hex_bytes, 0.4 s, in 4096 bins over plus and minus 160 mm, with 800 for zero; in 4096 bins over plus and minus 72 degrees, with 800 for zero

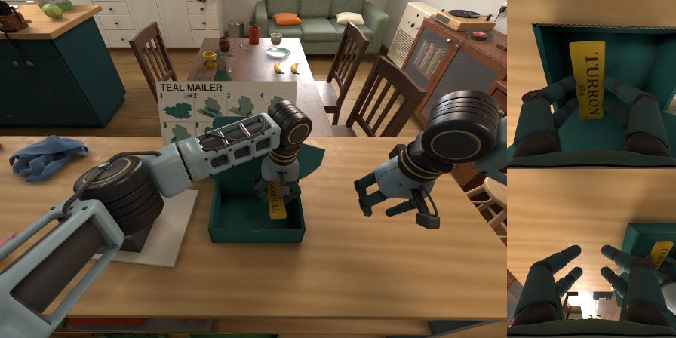R 250 389 269, 0 98 18, -100 0 0, 27, tips 19 -22 131, 19 22 131, -19 22 131, -19 -22 131. L 55 486 364, -5 100 0, -100 -5 0, 33, tips 19 22 129, 19 -27 131, -19 -25 130, -19 24 130. Base. Head 0 47. Camera 593, 0 73 68, 100 0 0

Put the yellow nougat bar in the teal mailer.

7FF7FA802800800800C078008008008008008008008008008008008007F87FB8EC800800800D5F80080C8068008008008007FF7ED800800800800800800800800
